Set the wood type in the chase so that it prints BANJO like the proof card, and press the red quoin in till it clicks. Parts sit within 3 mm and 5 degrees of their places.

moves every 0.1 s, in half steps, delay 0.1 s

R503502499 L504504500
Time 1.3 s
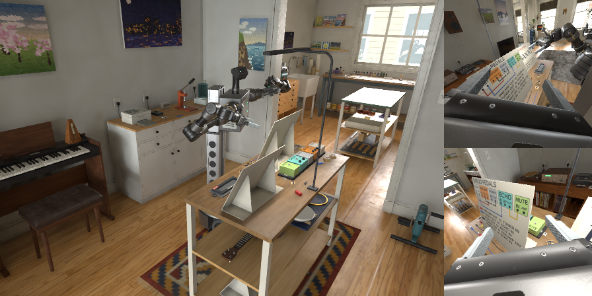C522 R554642696593535513514497401110e453662711 L591618807489514402408536515110e642624920

R503498499 L504498500
R501490498e488492514 L504490497e496462495
R501478498e488480514 L504476497e496450495
R502466501e488468514 L503464499e496438495
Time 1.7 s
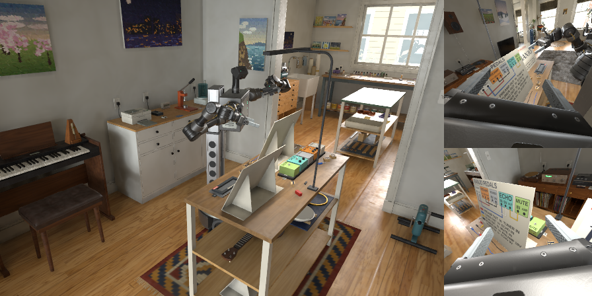C522 R554640696593535513515497401110e453662711 L591616807489514402408536515110e642623920

R502454501e490458510 L504454500e492428498
R503450499e491454509 L504450500e492424498
R503454499e491458509 L504454500e492426498
R507458499e490462510 L504458500e494430499
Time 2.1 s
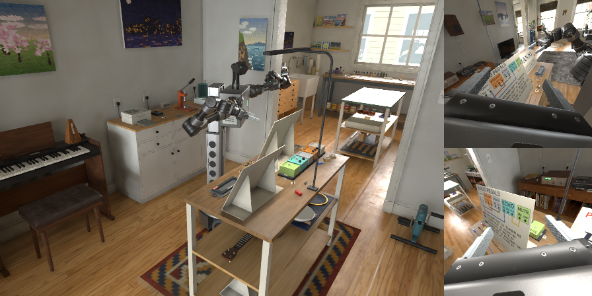C522 R553631696593535513515497401110e453653710 L591607807489514402408536515110e642615920

R507460499e490462510 L504460500e494430499
R504460500e489460512 L504458500e495430497
R502454501e489458512 L503454499e493426496
R503458499e489460512 L503458499e493430496
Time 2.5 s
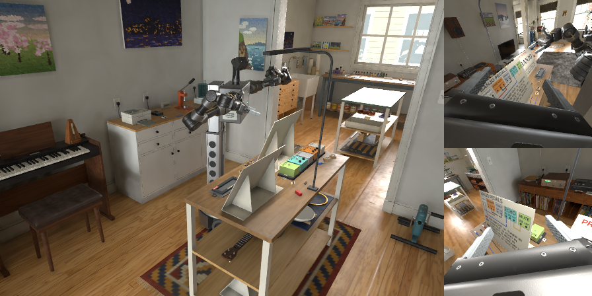C522 R554623696593535513515497401110e454644710 L591599807489514402408536515110e642605920

R503464499e488464514 L504464497e493434496
R503464499e488466514 L505464498e495436497
R503460499e489462512 L505460498e495430497
R504456500e489458512 L504456500e493426496
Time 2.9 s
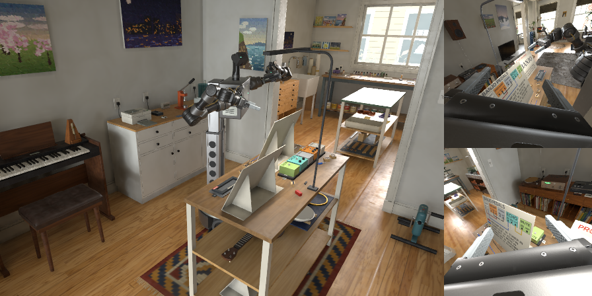C522 R553613697593535513514497401110e453635710 L591589807489514402408536515110e642597920

R503458499e488460514 L504458500e493428496
R503458499e488460514 L504458500e493430496
R503464499e487466516 L504464500e496434495
R504476500e486474517 L503476499e497442494
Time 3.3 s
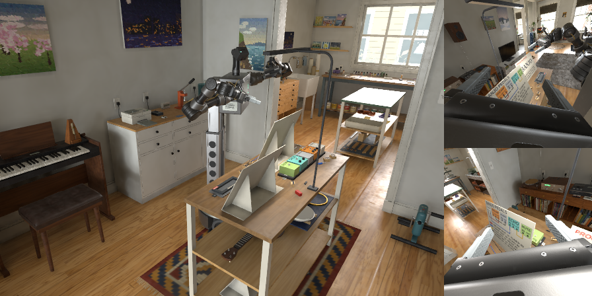C522 R553604697593535513515497401110e454626710 L591580807489514402408536515110e642588920

R503490499e487490516 L504490497
Re484500516 L505498498
R504502497
hold
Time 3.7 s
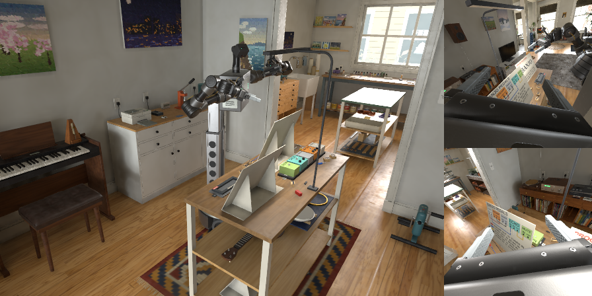C522 R553602697593535513514497401110e453622711 L591578807489514402408536515110e642584920

hold
hold
B499500498
B493500489
B483500475
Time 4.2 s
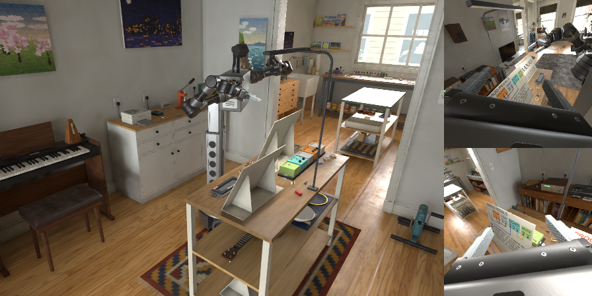C522 R553602696593535512514497401110e453622711 L591577807489514402408536515110e642584920

B474501460
R488500501 L489498499 B466501447
R487500500 B460502438
B455502431
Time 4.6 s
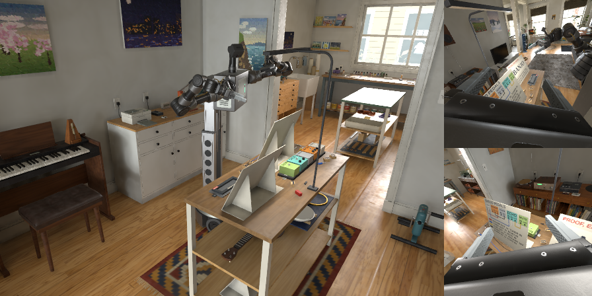C522 R527602697594535502504497400110e429622722 L577578803478514403410536525110e639584909

L507504498 B451503427
B452503428
B454503432
B457502439
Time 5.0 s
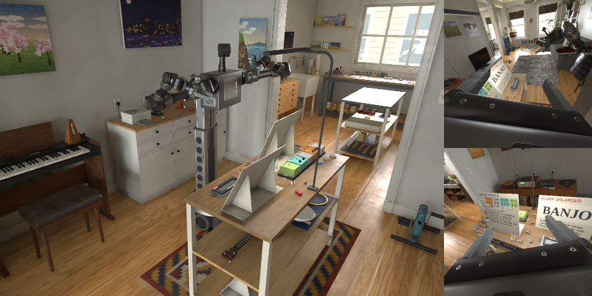C522 R475602705592535482482497402110e384622752 L546578797458514410418536544110e631584888

B463502447
B471501456
B480501471
R512504494 L512504494 B490500486
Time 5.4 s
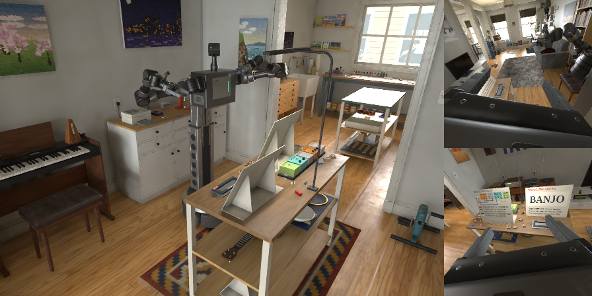C522 R436601721588534467466497406110e356622781 L522577800444514419426536557110e622584874

R514504492 B500500493
L512504494 B509500488
B519500474
R502504494 B528499461
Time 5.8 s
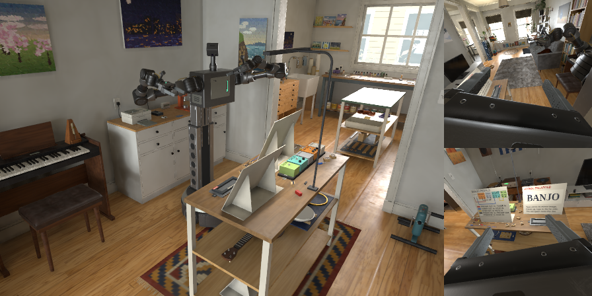C522 R430601723586535463462497408110e351622786 L519577799440514421429536560110e621584869

R500504494 B535499450
B542498442
R501504496 L503502494 B548497432
B552497427
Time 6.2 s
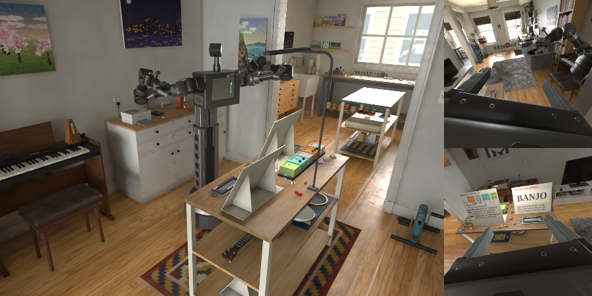C522 R419601720580535451449497414110e350622793 L518577782430514430438536570110e629584837

B553497428
R501504496 B553497426
B552496426
L497502499 B548497431
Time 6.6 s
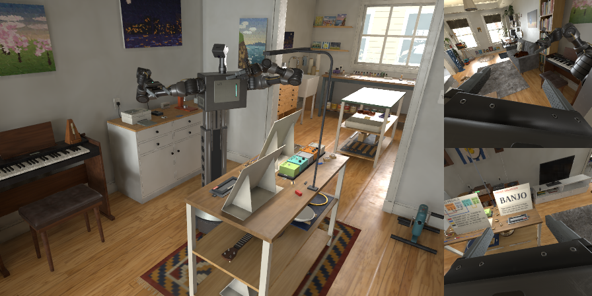C522 R402601717567535435431497428110e351622805 L512577755416514448455536582110e632584785

B544497440
B538498448
B531499456
R511494516 B522499470
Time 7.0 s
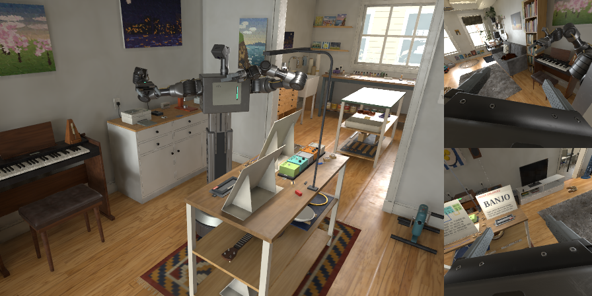C522 R385603717553535423418498442110e354622817 L500578733407514465472535589110e626583742

R512492516 L514496519 B513499481
hold
R504502492 L503504495
hold
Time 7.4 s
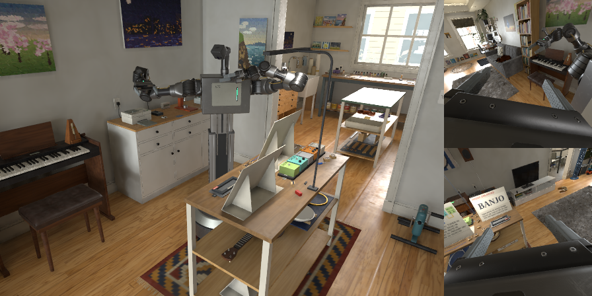C522 R381601721548535419415497448110e356622820 L498577730405514471478536591110e623583728

hold
hold
hold
hold
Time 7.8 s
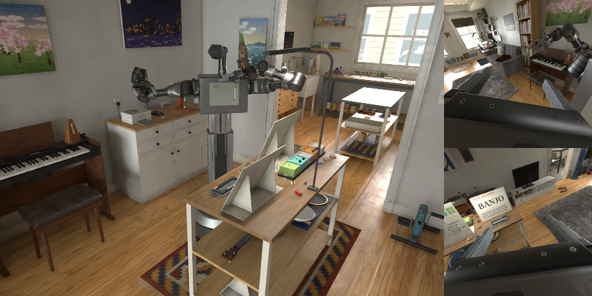C522 R379602721549534419415497448110e355622818 L495577731405514471478537590110e626585730

hold
hold
hold
hold
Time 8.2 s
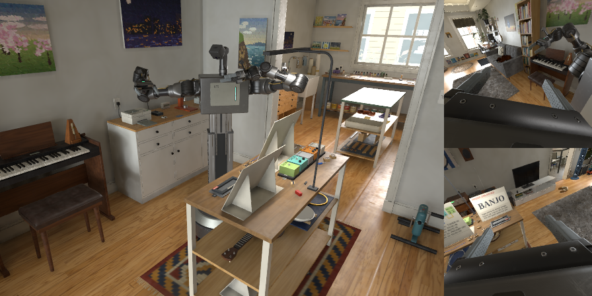C522 R382601720548535420415496447110e355622818 L499578729405513471477536591110e627586731

R498502501 L500502500 E503500
L503504498 E518501
E544502
E575503
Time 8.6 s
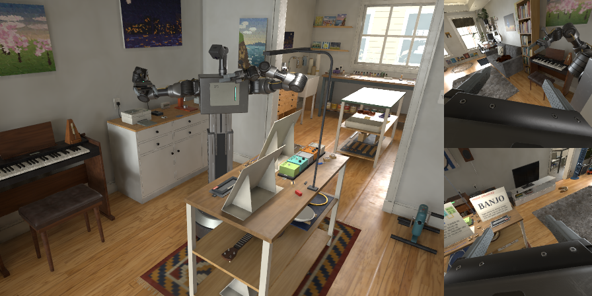C522 R381602721548534420415497448110e355622818 L497578730405514471478536590110e627586730

E605503
E630504
E647505
R501502498500500500500 E656506
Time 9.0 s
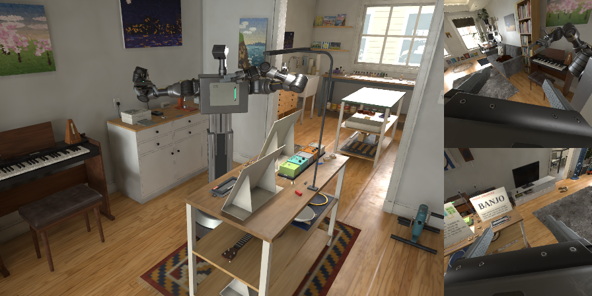C522 R382601720548535420415497448110e355621818 L499578730405514471477536590110e628587731

E655506
R502502498 E645505
E626504
E599503
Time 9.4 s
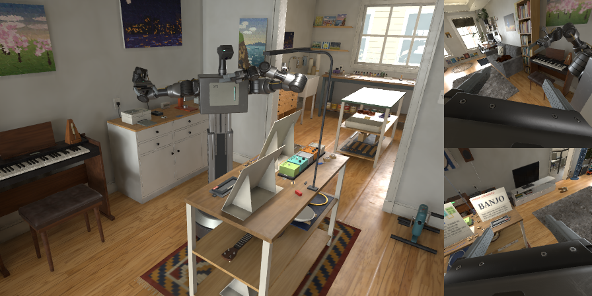C522 R381602721548534419415497448110e355622818 L497578730405514471478536590110e628587731

E567502
hold
hold
hold
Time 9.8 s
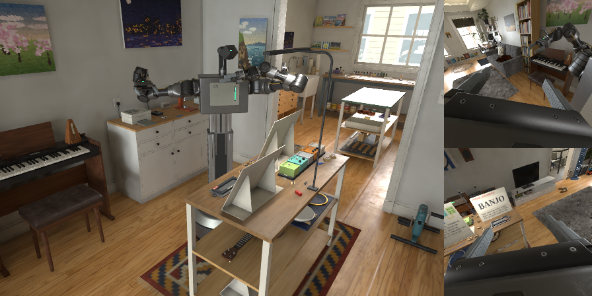C522 R382601720548534419415497448110e355622818 L498578730405514471477536590110e628587731

hold
hold
hold
hold
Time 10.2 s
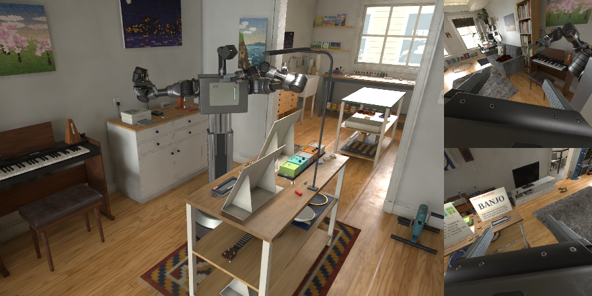C522 R381601721548534419415497448110e355622818 L498578730405514471477536590110e628587731

R504502496 L514502486501494499460
L526506475503488497460e469428499
L542508460503480494460e491392531
L558512448506472492500e500370552
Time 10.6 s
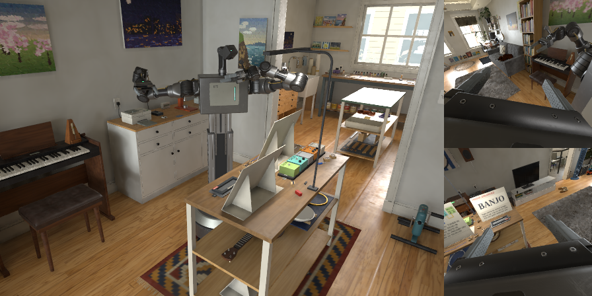C522 R381602720548534420415497448110e355622818 L499578729406515468475536590110e630585733

L574512438509466492460e494378555
L578512434510462490473
L578512431510462490500
L577514430510460490500
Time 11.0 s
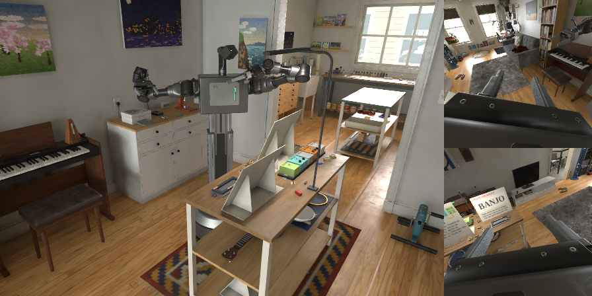C522 R382601721548534419415497448110e355622818 L512580718417522448457534584053e638572746

L578516428512460492500
L579514433512460492500
L581514434512462492500
L582514435513460493500e448416503
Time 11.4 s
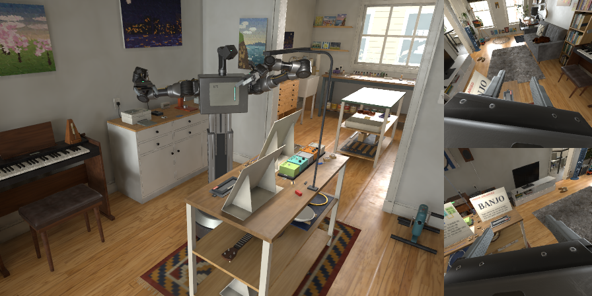C522 R381602720548534419415497448110e355622818 L527583704436531430438531572053e640566752

L583518440514460495500e446418502
L583518443514460495500e443422499
L586520448514460495500
L587522455516462496500
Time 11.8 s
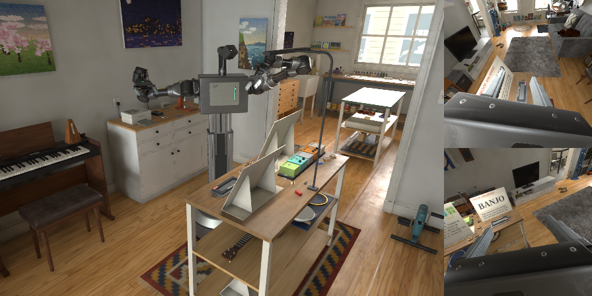C522 R381601721548534419415497448110e355622818 L543586693458540419421528555053e639560756

L590526461514462498500e446432499
L591528465514462498500e445424506
L593530470516460499500e442416514
L594532477517460500500e442416520
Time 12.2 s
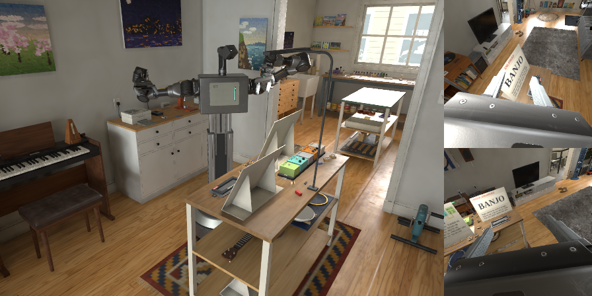C522 R381601720548534419415497448110e355622818 L560590686481549415410526535053e638556758

L595534484516462502500e446426519
L598534490514462503500e452434516
L602538494514462503500e456444512
L605542500515462505500e460454508
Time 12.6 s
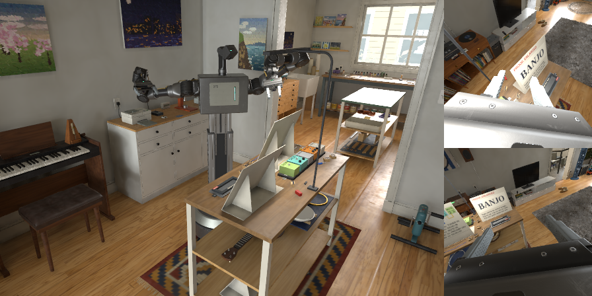C522 R381602721548534419415497448110e355622818 L579596683504558418403522512053e636549764

L606546507515462505500e464456512
L606546512514462506500e471462511
L606546515514462509500e480474508
L606546515512462510500
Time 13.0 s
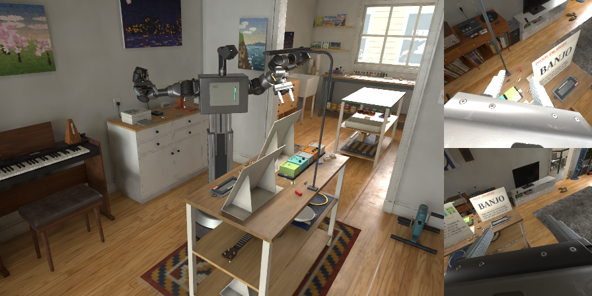C522 R381601720548534419415497448110e355622818 L600605684522566428403519487053e637548767

L607550517512462510500
L606550518512462510500
L606552521512460510500
L601552522511462512500e499498501
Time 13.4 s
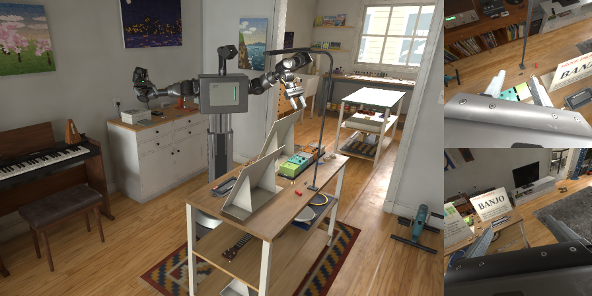C522 R381601721548534419415497448110e355622818 L621614688535574442408515463053e642553769

L598556528510462513500e503500506
L594558532508462512500e505504509
L591562538508462512500e508510509
L587564539507462513500e511512512
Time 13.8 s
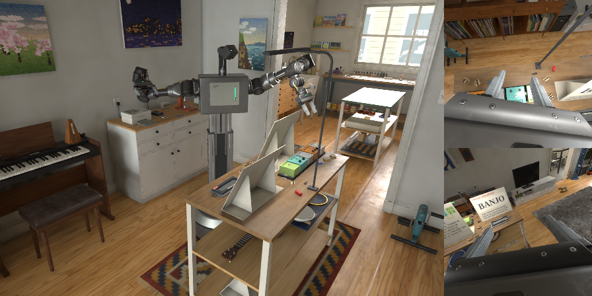C522 R381601720548534419415497447110e355622818 L641624695543580458420511440053e647560771

L582566543505462514500
L579572549504460513500
L577576554504460513500
L571578560503462511500
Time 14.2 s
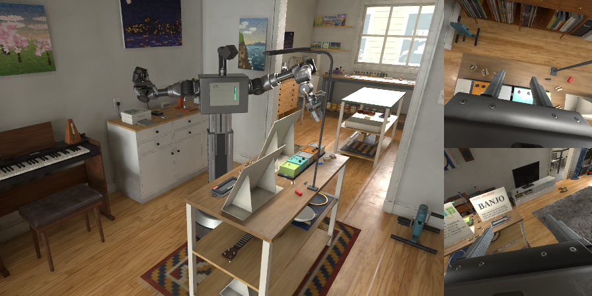C522 R382601720548534420415497447110e355622818 L658637704545585473439507421053e653568774

L564580564503462511500
L559582568503462511500
L555580569500462511500
L551580570498464510500
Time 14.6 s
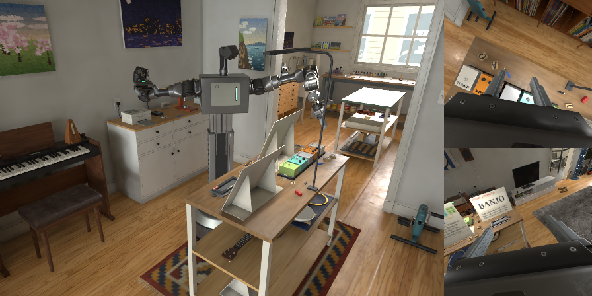C522 R382601720548535420415497447110e355622819 L672653717543590487462505408053e658578780

L546580575498464510500
L545578573498464510500
L541570572497466508500e517556553
L535560563497470506500e513558543
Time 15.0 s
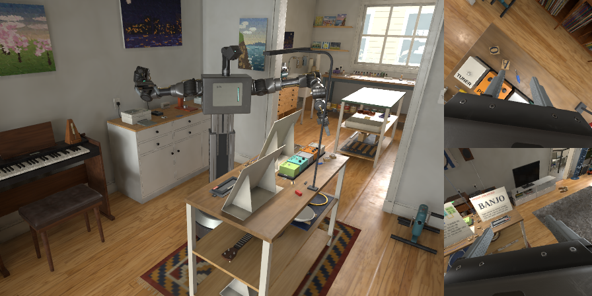C522 R383601720548535420415496447110e356623820 L683670731538593496486502401053e663588790

L526546547498478504500e508540531
L521536530500486503500e504524518
L515522513500492503500e503514511
hold
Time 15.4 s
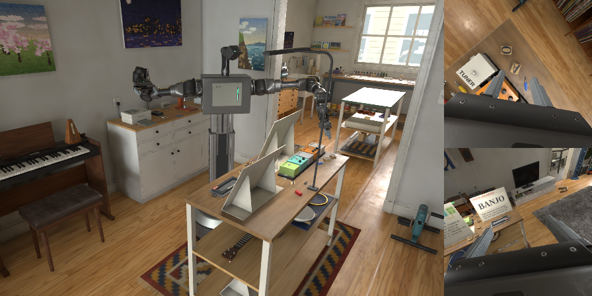C522 R381601721548534420415497448110e356623821 L688678741535594501502500400053e665597797

hold
hold
hold
hold
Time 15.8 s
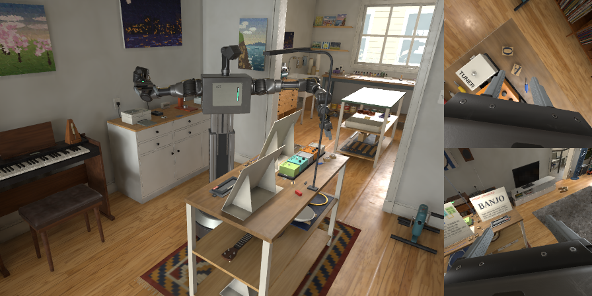C522 R382601720548535420415497447110e356623821 L689680742534594502504500400053e665598797

hold
hold
hold
L513512505500498500505
